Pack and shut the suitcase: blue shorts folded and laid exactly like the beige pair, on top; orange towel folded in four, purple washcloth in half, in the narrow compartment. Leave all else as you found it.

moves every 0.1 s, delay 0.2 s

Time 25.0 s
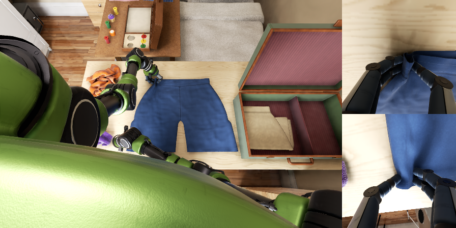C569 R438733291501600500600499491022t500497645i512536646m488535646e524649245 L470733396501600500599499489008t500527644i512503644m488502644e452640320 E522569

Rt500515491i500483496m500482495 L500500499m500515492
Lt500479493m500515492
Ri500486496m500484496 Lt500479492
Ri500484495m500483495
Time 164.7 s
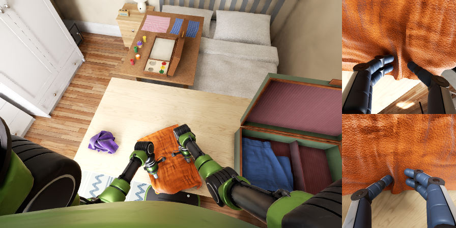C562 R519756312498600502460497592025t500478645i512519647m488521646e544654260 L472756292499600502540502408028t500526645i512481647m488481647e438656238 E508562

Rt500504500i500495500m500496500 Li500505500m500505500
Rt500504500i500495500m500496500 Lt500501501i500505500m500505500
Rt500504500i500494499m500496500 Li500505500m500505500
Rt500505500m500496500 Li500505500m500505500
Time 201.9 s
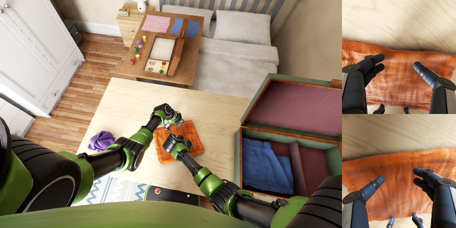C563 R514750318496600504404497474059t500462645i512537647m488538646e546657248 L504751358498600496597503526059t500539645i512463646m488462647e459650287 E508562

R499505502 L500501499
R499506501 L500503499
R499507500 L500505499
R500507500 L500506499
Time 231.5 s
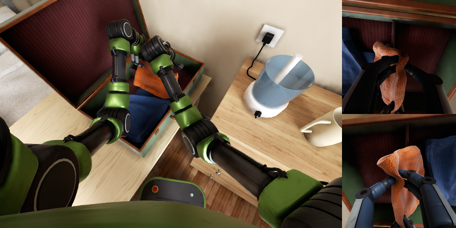C563 R495658386502600506448507415002t500487644i512505645m488507646e523631294 L463659407502600501555498584004t500515645i512493646m488493646e448637312 E508562

R509512512 L509512512
R509512512499501501500 L509512512
R510512512 L509513512
R510512512 L509512512
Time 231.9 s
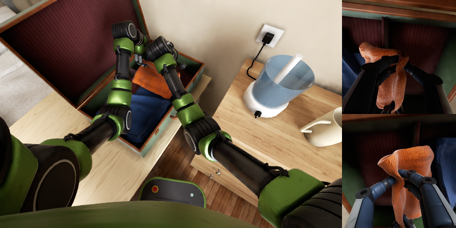C563 R498663390502600506448506415002t500487644i512505645m488507646e525630296 L465663412502600501555498583004t500515645i512493646m488493646e449635314 E508562

R509513511 L509512512500500500500
R509513511500500501500 L508512512
R509513511 L508513511
R509513511499501501500 L508513511
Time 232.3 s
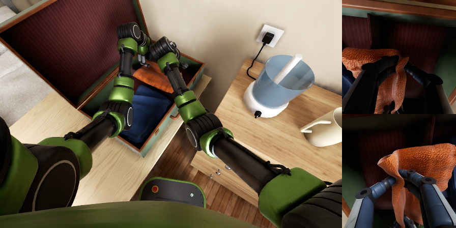C563 R501667395501600505447505415002t500487644i512505645m488507646e526628299 L468668416502600500555498583004t500515645i512493646m488493646e450633317 E508562

R509513510 L508513510
R508511509 L507511510500499501500
R507509508 L506509509
R506507506 L505507506
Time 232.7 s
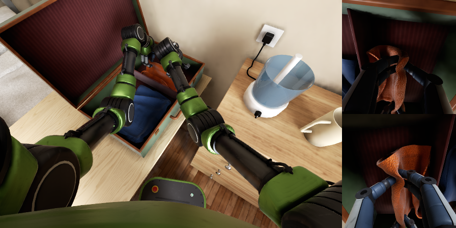C563 R504672398501600504447503416002t500487644i512505645m488507646e527626301 L471672420502600500555499583004t500515645i512493646m488493646e451630319 E508562

R505506504500500500500 L504505504
hold
hold
hold
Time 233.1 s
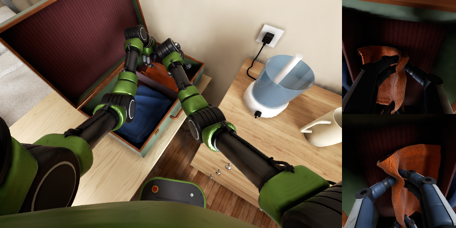C563 R505675401500600504446503416002t500487644i512505645m488507646e528624303 L472675422502600500554499584004t500515645i512493646m488493646e452628322 E508562

hold
R502500500 L501501500
R503501501 L502502502
R504503503 L504503504
R505504505499501501500 L505504506
R507506507 L506505508500500500500
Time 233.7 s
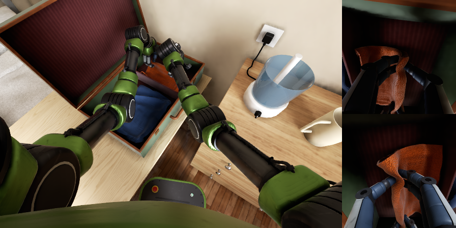C563 R506675402500600504446503416002t500487644i512505645m488507646e528624304 L473676423502600500554499584004t500515645i512493646m488493646e453627322 E508562

R508507509 L507506509
R509507510 L507507510
R509507510499501501500 L508508510
R508507509 L507507509
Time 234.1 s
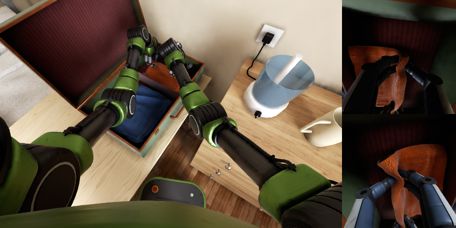C563 R507678404500600502446502416002t500487644i512505645m488507646e528621306 L475678426502600500555499584004t500515645i512493646m488493646e454624325 E508562

R507506507 L506505507
R506504505 L504504505500500500500
R505502504 L503502503
L502501501
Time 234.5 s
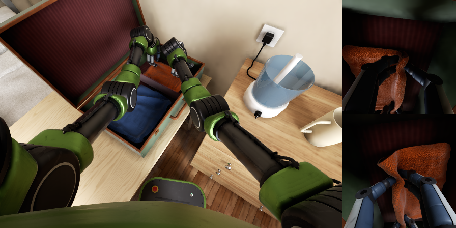C563 R509680407499600501445501416002t500487644i512505645m488507646e529616310 L477680429502600499555500584004t500515645i512493646m488493646e455619328 E508562

hold
hold
R501499498
hold
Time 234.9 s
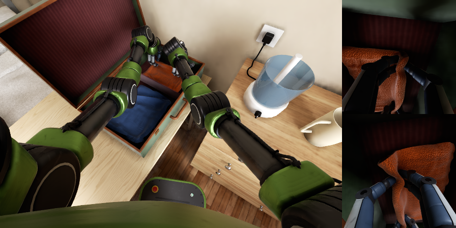C563 R511681409499600501445500416002t500487644i512505645m488507646e529614312 L478682430502600499555500584004t500515645i512493646m488493646e455617330 E508562

hold
Rt500522489i500485492m500481490 Lt500476487i500517491m500519490
Rt500507496i500500498m500497496 Lt500491495i500502497m500503496
Rt500489501i500518501m500516500 Lt500509500i500484500m500484500
Rt500482502i500523501m500522500 Lt500516501i500478501m500478500
Rt500481502i500523501m500522500 Lt500517501i500478501m500478500
Rt500488501i500512500m500513500 Lt500511501i500487501m500487501
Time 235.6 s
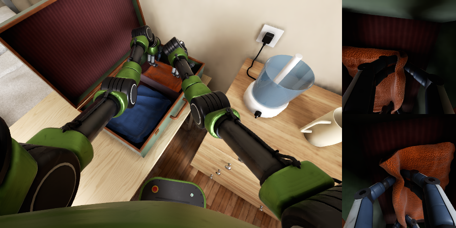C563 R511681409499600501445501416014t500483644i512514646m488514646e529614312 L478682431502600499555500584015t500518644i512486645m488486646e455617330 E508562

Rt500497500i500504500m500504500 Lt500503500i500495500m500495500
Lm500500501
Rt500504499i500497500m500497500 Li500501500m500501500
Rt500510498i500492499m500493499 Lt500495499i500504499m500504499
Rt500515497i500489498m500489498 Lt500491498i500507499m500507499
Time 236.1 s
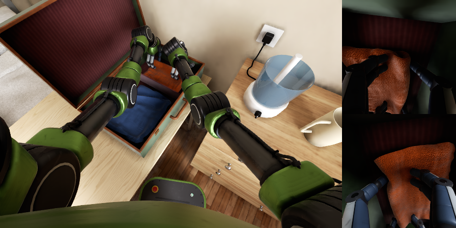C563 R511681409499600501445501416044t500468645i512530646m488530646e529615311 L478682431502600499555500584044t500531645i512470646m488470646e455617330 E508562

Rt500497501i500502500m500502500 Lt500491498i500507499m500507499
Rm500505501 Lt500495500m500504500
Lm500502500
R501498498i500503501 L500498498t500500501i500501500
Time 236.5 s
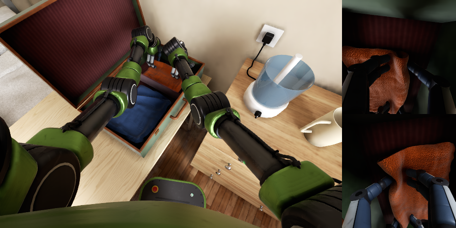C563 R511681409499600501445501416027t500479643i512523645m488523645e529615311 L478682430502600499555500584031t500524644i512475646m488475646e455617330 E508562

R501497498 L500497498i500501501
Lt500501501
R500497498 L500497498
R500497497 L501497498
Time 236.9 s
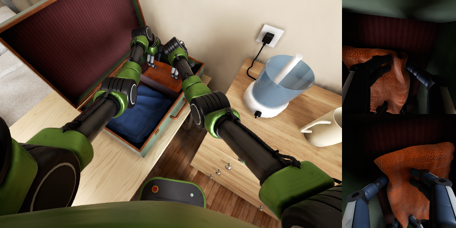C563 R511681409499600502445501416042t500469645i512529647m488529646e529615311 L477681430502600499555500584028t500523645i512477646m488477646e455617330 E508562

R501496498 L501496498m500500501
R501496498 L501495498
R501495498 L500494498
R501493498 L500492498m500501500
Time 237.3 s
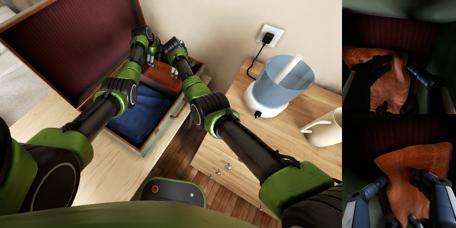C563 R510680409499600502445501416042t500469645i512529647m488529646e529615311 L477681430502600499555500584029t500524645i512478646m488477646e455617330 E508562

R501491498 L500491498
R501488498 L501488498t500507500i500492500m500493500
R501486498 L501486498m500493500
R501484498 L501484498i500494500
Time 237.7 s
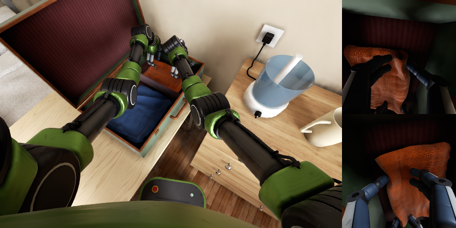C563 R510679409499600502445501416042t500469645i512529647m488529646e529615311 L477679430502600499555500584029t500524645i512478646m488477647e455618330 E508562

R501482498 L501482498
R500479497 L500479497
R499477495 L499477495
R498476493 L497476494
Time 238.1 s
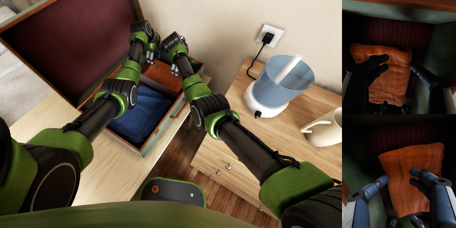C563 R511674409499600502445501416042t500469645i512529647m488529646e529616311 L477674430502600499555499584042t500530645i512471646m488471647e455618329 E508562

R497476493 L496475493
R497476493 L497476493
R497478493 L497478493
R498481494 L498482494
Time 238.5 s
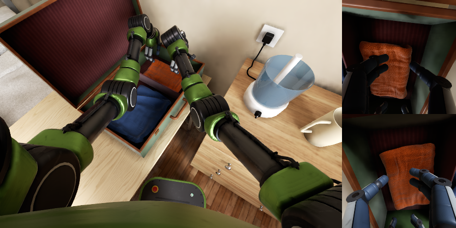C563 R510666407499600502445501416042t500469645i512529647m488529646e529617310 L477667429502600500555499584043t500531645i512471646m488471647e455619328 E508562

R499486495 L498485495
R500490496 L499490496
L500494497
hold
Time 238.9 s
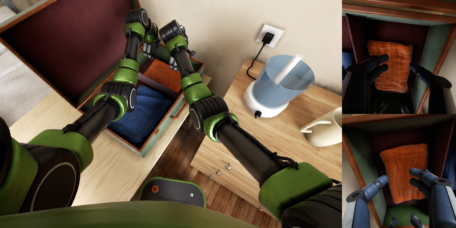C563 R509660406499600502445501416042t500469645i512529647m488529646e528618309 L476660427502600500555499584043t500531645i512471646m488471647e454620328 E508562

hold
R500499499
hold
hold
hold
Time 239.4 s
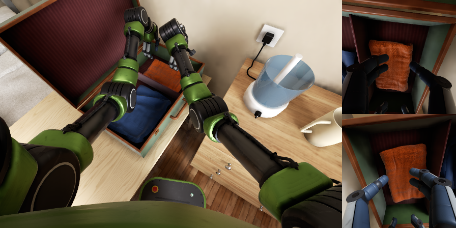C563 R509659406499600502445501416042t500469645i512529647m488529646e528618309 L475659427502600499555500584043t500531645i512471646m488471647e454620328 E508562

R501497498 L501496499
R501493498e500492502 L501492499e501491503
R501487498e500486502 L501487499e501485503
R501481499e500479503 L501481498e501479502
R501476499e500474503 L500476498e500474502
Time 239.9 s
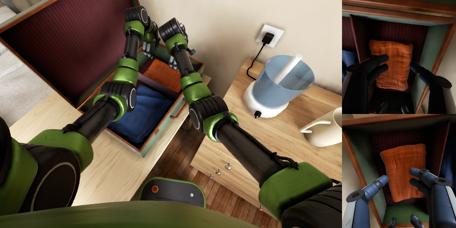C563 R508658405499600501445501416042t500469645i512529647m488529646e528618309 L475659427502600499555500584043t500531645i512471646m488471647e454620328 E508562

R501471499e500471503 L500471498e500471503
R501467498e500469503 L500467499e500468503
R501466498e500468503 L501465499e501468503
R501468498e500468503 L501468499e501468503
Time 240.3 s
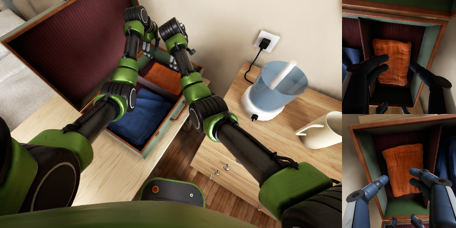C563 R509658406499600502445501416042t500469645i512529647m488529646e528619309 L475658427502600499555500584043t500531645i512471646m488471647e454621328 E508562

R501469499e500468503 L501469498e501468503
R501470499e500468503 L501471498e501469502
R501471499e500469503 L501470498e501469502
R501471498e500469502 L501471498e501469503
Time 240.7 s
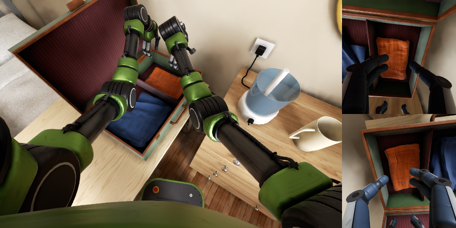C563 R509657406499600501445501416042t500469645i512529647m488529646e528618309 L475657427502600499555500584043t500531645i512471646m488471647e454621328 E508562

R501471498e500469502 L501470498e501468503
R501470498e500468502 L500470499e500468503
R501470498e500468503 L500470499e500468503
R501471499e500469503 L500471499e500469503
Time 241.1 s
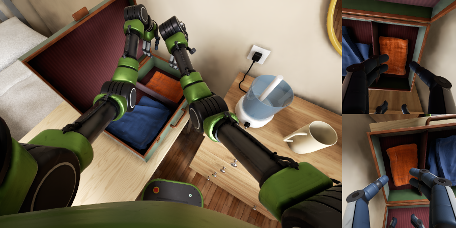C563 R509657405499600501445501416042t500469645i512529647m488529646e528618309 L476657427502600499555500584043t500531645i512471646m488471647e454621328 E508562

R501473499e500470503 L501473498e501470502
R501473499e500470503 L501473498e501470502
R501472498e500470502 L501472498e501470502
R501471498e500469502 L501471498e501469503
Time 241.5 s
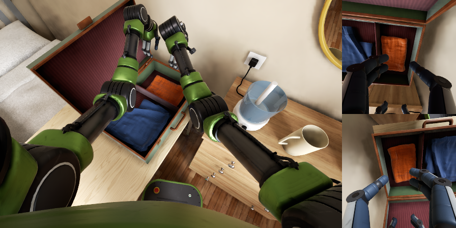C563 R509657406499600501445501416042t500469645i512529647m488529646e528618309 L475657427502600499555500584043t500531645i512471646m488471647e454621328 E508562

R501470498e500469502 L501470498e501468503
R501471498e500468503 L501471498e501468503
R501471498e500468503 L501471498e501468503
R501471498e500468503 L501470498e501468503
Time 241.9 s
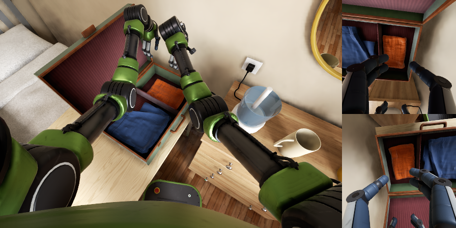C563 R509657405499600502445501416042t500469645i512529647m488529646e528618309 L475657427502600499555500584043t500531645i512471646m488471647e454621328 E508562

R501471498e500468503 L501470498e500468503
R501470498e500468503 L501469499e500468503
R501471498e500469503 L500471499e500468503
R501474498e500469503 L500474498e500469503
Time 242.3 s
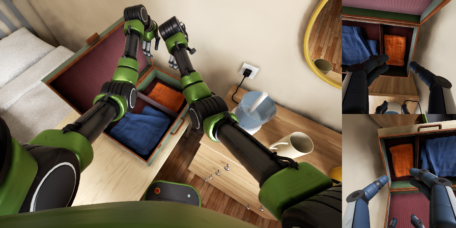C563 R509657405499600501445501416042t500469645i512529647m488529646e528619309 L476657427502600499555500584043t500531645i512471646m488471647e454621328 E508562

R501479499e500471502 L500479498e500472502
R501485499e500478502 L501485498e501478502
R501491498 L501491498
hold
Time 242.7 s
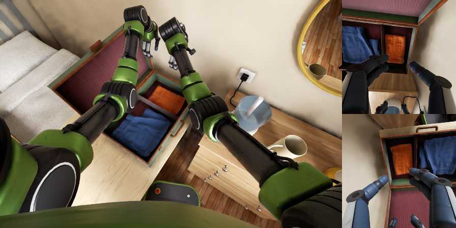C563 R509658405499600502445501416042t500469645i512529647m488529646e528619309 L475658427502600499555500584043t500531645i512471646m488471647e454621328 E508562

hold
Rt500499500i500501500m500501500 L501498498
R502500495500500501500t500495500i500505500m500505500 L499500493500501500500
R504503490501500501500 L496503487500502500500
R506507483502501502500m500504500 L491507479500504501500
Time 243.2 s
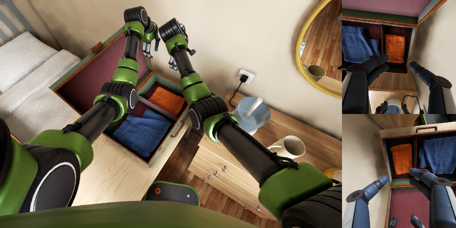C563 R509658405499600501445501416043t500469645i512529647m488529646e528618309 L475659427502600499555500584043t500531645i512471646m488471647e454620327 E508562

R508511477503501503500 L488510471500505501500
R510514471503502505500 L484514463500506501500
R513518466503502506500 L481517456500507500500
R514519463504502506500 L479519453500508500500
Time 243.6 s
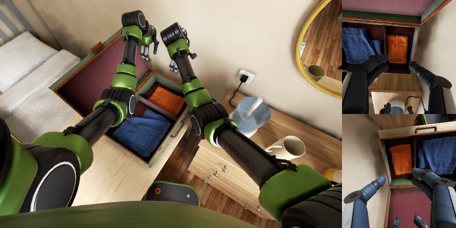C563 R510661401497600503445501417052t500465645i512534647m488533646e530624304 L473661421501600499558500582043t500531645i512471646m488471647e453626323 E508562

R515520462504502506500 L478519452500508500500
R514520463504502506500 L479520452500508500500
R514521463504502506500 L478520451500508500500
R513521463504502505500 L478520451499508501500
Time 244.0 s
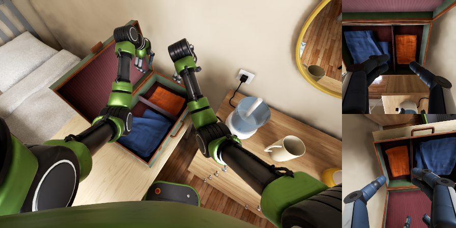C563 R513666392491599507443501418052t500465645i512534647m488534646e535637292 L467666409501600500563499577043t500531645i512471646m488471647e449638311 E508562

R513521462504502505500 L478520452499508501500
R513520463504502506500 L479520452499508501500
R514520463504502506500 L478520452500508500500
R514521463504502506500 L478520452500508500500
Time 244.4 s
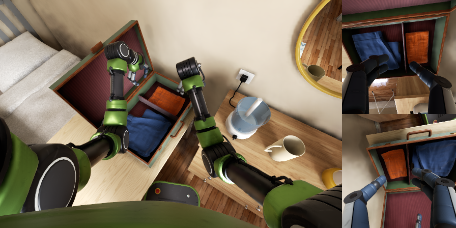C563 R518674378484598513441501420052t500465645i512534647m488534646e541647278 L458674392501600500571500570043t500531645i512471646m488471647e445647297 E508562

R514521463504502506500 L478520452500508500500
R514521462504502506500 L479520452499508500500
R513521463504502506500 L479520451499508501500
R513521463504502506500 L478520452500508501500
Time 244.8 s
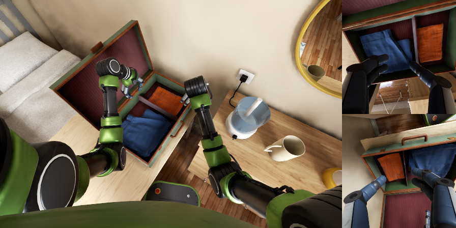C563 R522681367478596519439501421052t500465645i512534647m488534646e546654263 L450681376501600500578499563043t500531645i512471646m488471647e443653283 E508562

R513521463504502506500 L478520452500508501500
R514520463504503506500 L478520452500508500500
R513521463504502505500 L478521452499508500500
R513521463504502505500 L478521452500508500500
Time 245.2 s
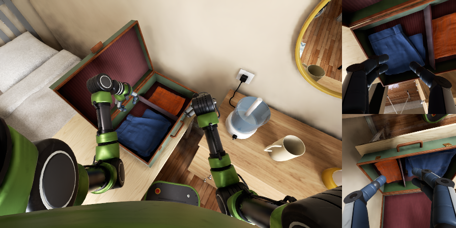C563 R526689355472593524437501423052t500465645i512534647m488534646e552657246 L442689360500600500583500556043t500531645i512471646m488471647e442657268 E508562

R513521463504502505500 L478520453500508501500
R512518467504502505500 L480518457500508501500
R510516471503502505500 L483515463499507501500
R508512478503501504500 L487512471499505500500
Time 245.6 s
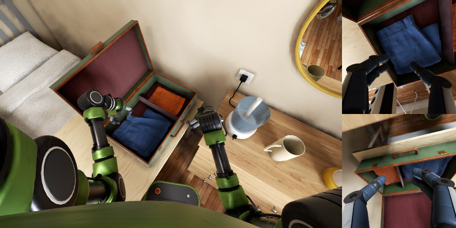C562 R530696343467590529435500424052t500465645i512534647m488534646e556657230 L434696345500600500588500547043t500531645i512471646m488471647e445658255 E508562

R506509484502501503500 L491509479499503500500
R503505490 L495505487500502500500
hold
L499500498
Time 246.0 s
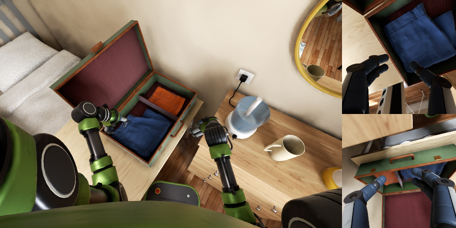C562 R533700335463587533433500425052t500465645i512534647m488534646e558656219 L429700334500600500591500541043t500531645i512471646m488471647e447658249 E508562

R500500499
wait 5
L499500499
hold
hold
L500499499
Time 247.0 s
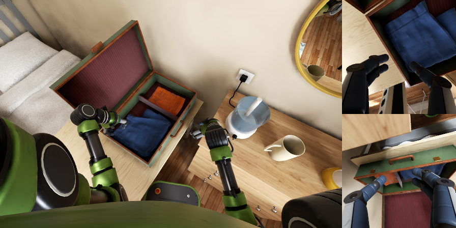C562 R533701334463587533433500426052t500465645i512534647m488534646e558656217 L428701333500600500591500540043t500531645i512471646m488471647e448657248 E508562

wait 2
B500501502
B499502507
B497505515
B496508523
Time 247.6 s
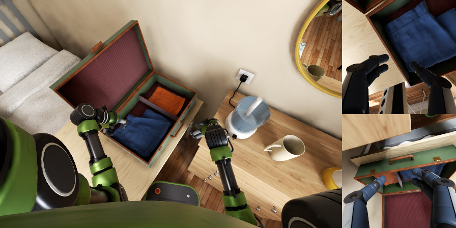C562 R533701334463587533433500426052t500465645i512534647m488534646e558656217 L428701333500600500591500540043t500531645i512471646m488471647e448658248 E508562

B494511531
B493513539
B491516547
B490518553
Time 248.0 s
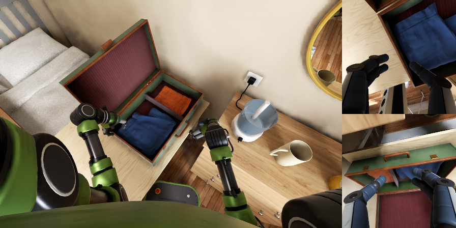C562 R532701334462587533433499426052t500465645i512534647m488534646e557655217 L428701333499600500591501540043t500531645i512471646m488471647e447657248 E508562

B489520559
B488522565
B487524571
B485525576
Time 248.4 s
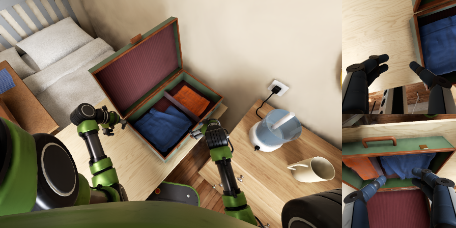C562 R533701334463587533433499426052t500465645i512534647m488534646e558655217 L428701333500600500591500540043t500531645i512471646m488471647e448657248 E508562

B484526580
B484528583
B484529586
B483529588
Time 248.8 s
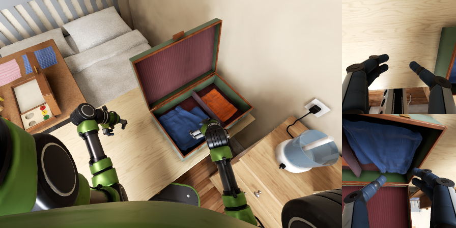C563 R533701333463587533433499426052t500465645i512534647m488534646e556655218 L428701332500600500591500541043t500531645i512471646m488471647e445657245 E508562

B482529589
B482529588
B483529588
B483529587
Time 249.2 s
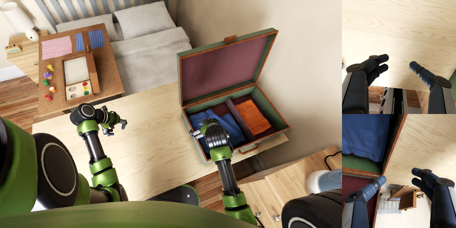C563 R533701333463587533433499426052t500465645i512534647m488534646e558655217 L428701332500600500591500540043t500531645i512471646m488471647e448657247 E508562

B483528585
B484527582
B485526578
B486525574
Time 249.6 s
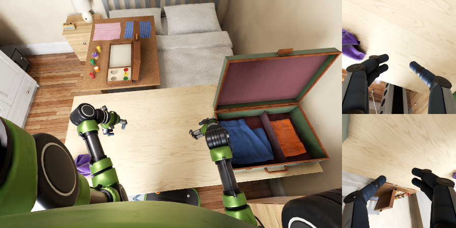C562 R533701334463587533433500426052t500465645i512534647m488534646e558655217 L428701333500600500591500540043t500531645i512471646m488471647e448657248 E508562

B487523569
B488521564
B489519558
B490517551
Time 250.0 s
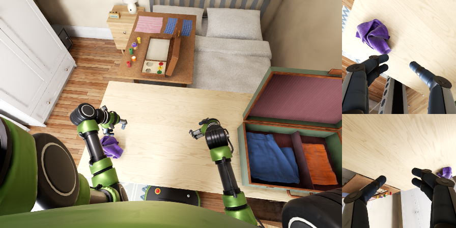C562 R533701334463587533433500426052t500465645i512534647m488534646e558656217 L428701333500600500591500540043t500531645i512471646m488471647e448657248 E508562

B492515544
B494512536
B495510528
B496507520
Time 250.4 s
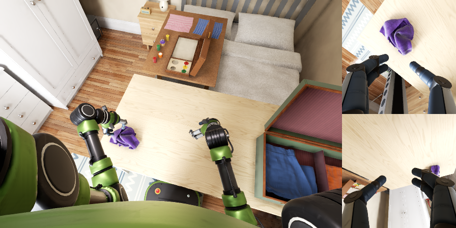C562 R533701334463587533433500426052t500465645i512534647m488534646e558656218 L429701333500600500591500540043t500531645i512471646m488471647e448658248 E508562

B498504512
hold
hold
hold
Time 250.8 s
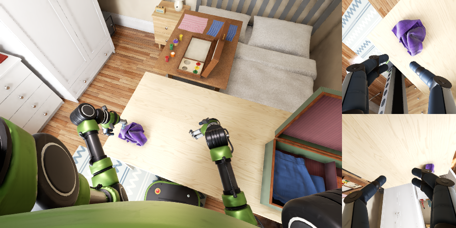C562 R533701334463587533433500426052t500465645i512534647m488534646e559656217 L429701333500600500591500540043t500531645i512471646m488471647e449658248 E508562

hold
hold
hold
L497501500502501501500t500499500m500501500
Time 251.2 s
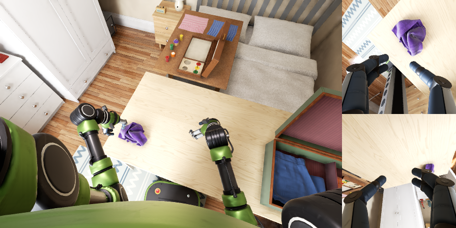C562 R533701334463587533433499426052t500465645i512534647m488534646e557656217 L428701333500600500591500541043t500531645i512471646m488471647e447658248 E508562

L495503502503503502500t500493498i500506499m500506499
L492505504505505504500t500497500i500503500m500503500
L488507505507507505500t500492498i500507499m500507499
L485508507509510507500t500501501i500499500m500500501
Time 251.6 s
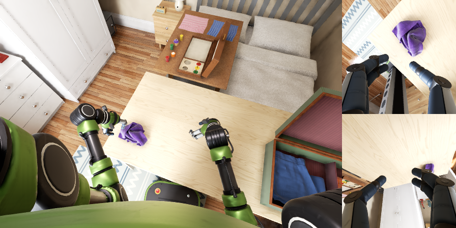C562 R533701334463587533433500426052t500465645i512534647m488534646e558656217 L428702333499600502592500539040t500529645i512472646m488472647e448658248 E508562

L482510508511512508500m500499500
L481510509511513509500
L481510508511513509500i500499501
L481509508511514510500m500499500
